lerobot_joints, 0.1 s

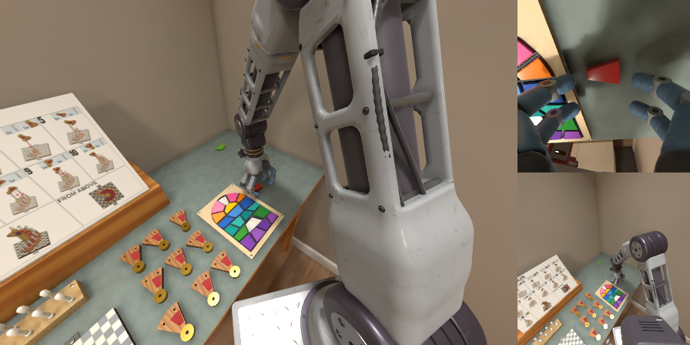R joints -12 30 118 -5 41 71, 735 77 826, -15 -9 -98, 57 -82 -1, 60, tips 18 -38 139, 18 38 139, -18 38 138, -18 -38 138. Torso joints 346. Base. Head -12 44. Camera 313 173 1322, 70 -15 -70, -21 -98 0
{"j1.pos": -12.1, "j2.pos": 30.3, "j3.pos": 118.1, "j4.pos": -5.2, "j5.pos": 41.1, "j6.pos": 71.4, "grip.pos": 47, "thumb_x.pos": 18.5, "thumb_y.pos": -37.8, "thumb_z.pos": 139.0, "index_x.pos": 18.4, "index_y.pos": 38.1, "index_z.pos": 138.8, "middle_x.pos": -18.4, "middle_y.pos": 38.4, "middle_z.pos": 138.4, "ring_x.pos": -18.4, "ring_y.pos": -37.9, "ring_z.pos": 138.4, "t1.pos": 346.5, "forward.pos": 0.0, "left.pos": 0.0, "turn_left.pos": 0.0, "pan.pos": -12.0, "tilt.pos": 44.1}

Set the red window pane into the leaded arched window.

{"j1.pos": -12.1, "j2.pos": 30.5, "j3.pos": 118.1, "j4.pos": -5.3, "j5.pos": 40.9, "j6.pos": 71.3, "grip.pos": 47, "thumb_x.pos": 18.5, "thumb_y.pos": -36.3, "thumb_z.pos": 136.6, "index_x.pos": 18.4, "index_y.pos": 36.6, "index_z.pos": 136.3, "middle_x.pos": -18.4, "middle_y.pos": 36.3, "middle_z.pos": 136.0, "ring_x.pos": -18.4, "ring_y.pos": -35.8, "ring_z.pos": 135.9, "t1.pos": 346.5, "forward.pos": 0.0, "left.pos": 0.0, "turn_left.pos": 0.0, "pan.pos": -11.9, "tilt.pos": 44.1}
